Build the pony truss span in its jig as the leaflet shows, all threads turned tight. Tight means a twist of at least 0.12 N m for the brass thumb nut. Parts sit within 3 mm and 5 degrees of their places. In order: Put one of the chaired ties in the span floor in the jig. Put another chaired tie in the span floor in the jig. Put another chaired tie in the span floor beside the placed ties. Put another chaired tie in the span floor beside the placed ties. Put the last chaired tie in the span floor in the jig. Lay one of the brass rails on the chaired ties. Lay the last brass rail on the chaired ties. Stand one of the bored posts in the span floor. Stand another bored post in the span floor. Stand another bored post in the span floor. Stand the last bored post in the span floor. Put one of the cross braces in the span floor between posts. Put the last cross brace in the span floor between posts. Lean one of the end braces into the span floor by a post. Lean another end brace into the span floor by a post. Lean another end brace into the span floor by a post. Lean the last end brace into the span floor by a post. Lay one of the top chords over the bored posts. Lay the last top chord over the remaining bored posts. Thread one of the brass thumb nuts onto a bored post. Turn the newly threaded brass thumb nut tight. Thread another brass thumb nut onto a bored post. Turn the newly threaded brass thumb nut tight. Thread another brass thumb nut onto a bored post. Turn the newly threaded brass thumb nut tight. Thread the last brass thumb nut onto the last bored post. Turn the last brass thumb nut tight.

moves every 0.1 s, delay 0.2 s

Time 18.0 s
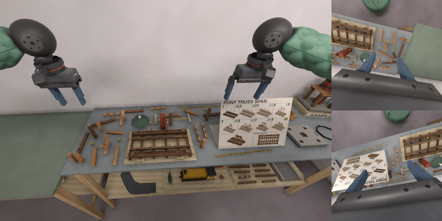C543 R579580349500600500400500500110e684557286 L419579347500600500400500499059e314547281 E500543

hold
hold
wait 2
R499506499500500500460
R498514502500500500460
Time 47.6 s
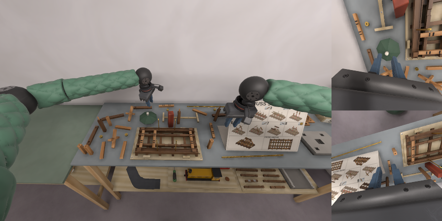C543 R581620349500600507400500502028e687557273 L478641413506598518469519407028e366580343 E501543

R548485492497500499500 L530519538503486499500e549513522
R539488493497500499500 L528522538503486500500
R527491495 L527525539503487500500
R514495498 L522527538503490500500
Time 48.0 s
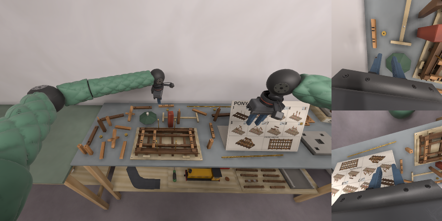C543 R602614346500600502400500502028e692555254 L491649430502598522491522403028e385585352 E501543

R505497499 L515529537502493500500e548516512
L506525528502496500500e536512508
L501518515
L497510504
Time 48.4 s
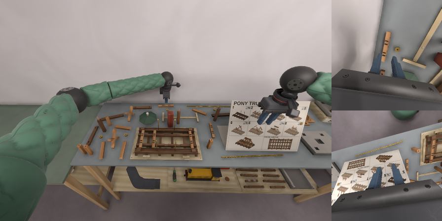C543 R608613345500600500400500502028e692555251 L500661446499597524504524403028e401591356 E501543

L497503500
L498500499
hold
hold
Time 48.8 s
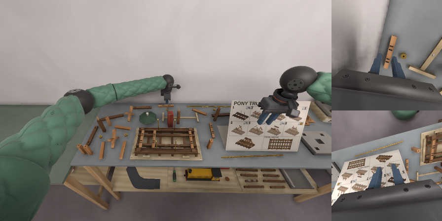C543 R607612345500600500400500502028e692555251 L500666448499597525505525403028e402592356 E501543

hold
R499498499 L499498499
hold
hold
